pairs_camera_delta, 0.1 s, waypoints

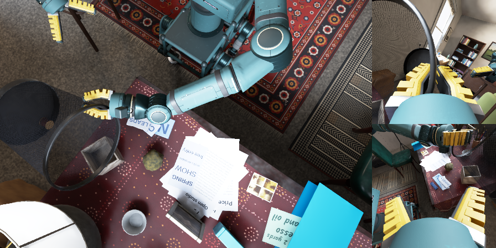R -308 -276 764, 59 68 43, -73 68 -6, 87. L -270 -59 731, -99 -8 -11, 9 -99 -10, 2. Camera 1064, 0 -19 -98

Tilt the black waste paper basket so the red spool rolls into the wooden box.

R: position x=+0 y=+0 z=+0 rotation rx=+0.0 ry=+0.0 rz=-0.1 | L: position x=-27 y=+0 z=+24 rotation rx=+3.5 ry=-8.2 rz=+2.5 grip=-2
